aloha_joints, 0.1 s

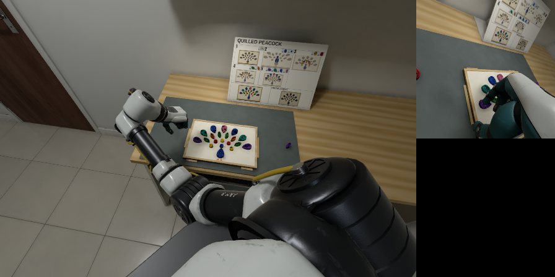R joints 30 -8 76 -45 -103 82, 508 -280 116, 0 0 -100, 0 -100 0, 19, tips 15 23 124, 15 70 126, 6 43 74, -10 41 66, -21 39 59. Torso joints 386. Base. Head -40 52. Camera 57 -51 700, 45 -40 -80, -65 -76 1
[0.523, -0.131, 1.324, -0.788, -1.797, 1.436, 0.19, 0.015, 0.023, 0.124, 0.015, 0.070, 0.126, 0.006, 0.043, 0.074, -0.010, 0.041, 0.066, -0.021, 0.039, 0.059, 0.386, 0.000, 0.000, 0.000, -0.706, 0.909]

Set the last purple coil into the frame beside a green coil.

done
